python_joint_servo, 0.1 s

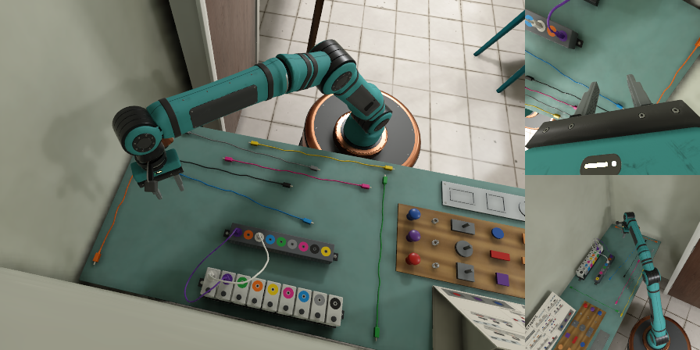R joints 22 32 51 13 94 99, 919 -294 202, 12 20 -97, 86 -50 0, 50. Camera 1043 87 1002, -35 -23 -91, -59 81 2
arm.servo_j([0.387, 0.562, 0.896, 0.235, 1.644, 1.731])
arm.gripper.move(0.050)

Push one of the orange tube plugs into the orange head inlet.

arm.servo_j([0.430, 0.554, 0.940, 0.041, 1.632, 1.766])
